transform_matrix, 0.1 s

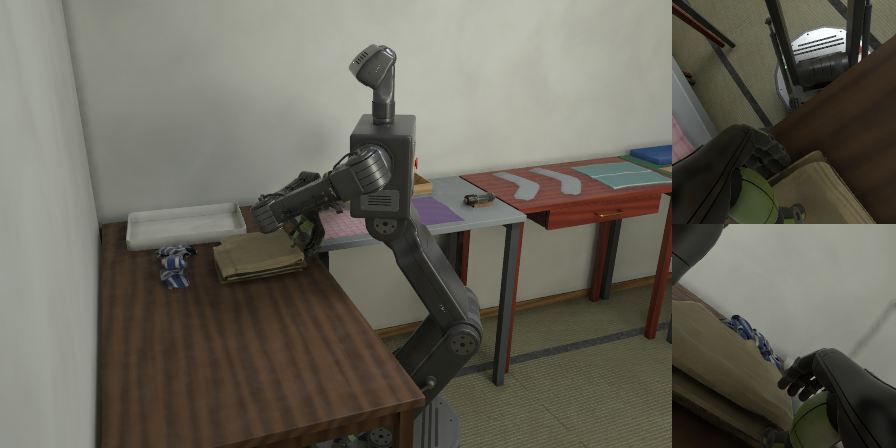R 383 -253 63, 55 30 -78, 69 37 63, 45, tips 15 17 124, 21 77 125, 4 77 125, -13 78 121, -28 80 110. L 291 -86 64, 55 30 -78, 69 37 62, 45, tips 15 -17 124, 21 -77 125, 4 -77 126, -13 -78 121, -27 -80 109. Base. Camera -127 1755 899, 15 -92 -37, -99 -16 -1
right matrix: -0.472 0.689 0.551 0.383 0.882 0.366 0.298 -0.253 0.004 0.626 -0.780 0.063; gripper: 0.045; thumb: 0.015 0.017 0.124; index: 0.021 0.077 0.125; middle: 0.004 0.077 0.125; ring: -0.013 0.078 0.121; little: -0.028 0.080 0.110
left matrix: -0.478 0.688 0.546 0.291 0.878 0.373 0.299 -0.086 0.002 0.622 -0.783 0.064; gripper: 0.045; thumb: 0.015 -0.017 0.124; index: 0.021 -0.077 0.125; middle: 0.004 -0.077 0.126; ring: -0.013 -0.078 0.121; little: -0.027 -0.080 0.109
base: 0.000 0.000 0.000

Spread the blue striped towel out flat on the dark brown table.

right matrix: -0.472 0.707 0.527 0.370 0.882 0.378 0.283 -0.259 0.001 0.598 -0.801 0.067; gripper: 0.049; thumb: 0.015 0.016 0.124; index: 0.021 0.078 0.125; middle: 0.004 0.078 0.125; ring: -0.013 0.079 0.121; little: -0.028 0.081 0.110
left matrix: -0.478 0.699 0.532 0.277 0.878 0.375 0.297 -0.093 0.008 0.609 -0.793 0.069; gripper: 0.049; thumb: 0.015 -0.015 0.124; index: 0.021 -0.078 0.125; middle: 0.004 -0.078 0.126; ring: -0.013 -0.079 0.121; little: -0.027 -0.081 0.109
